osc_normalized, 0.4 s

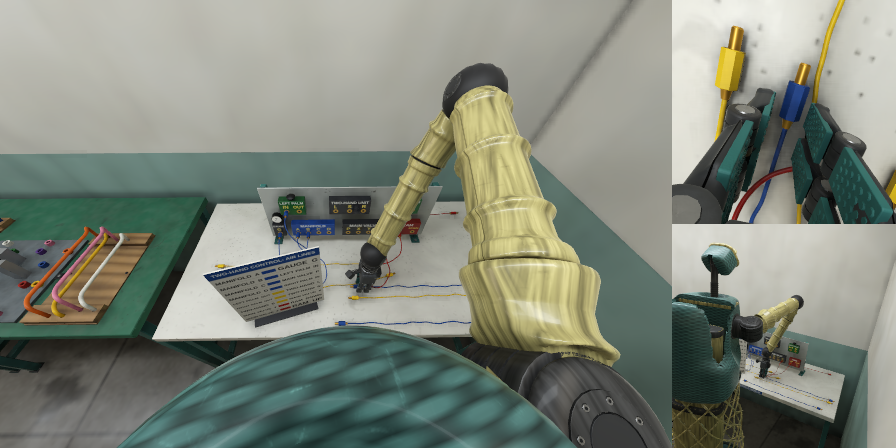R 491 -241 23, 3 6 -100, 96 -27 1, 26. Base. Head -16 49. Camera 125 -22 874, 63 -18 -75, -28 -96 0

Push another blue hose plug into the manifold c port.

[0.001, 0.003, 0.007, 0.000, 0.005, 0.008, 1.00, 0.000, 0.000, 0.000, 0.000, 0.000]
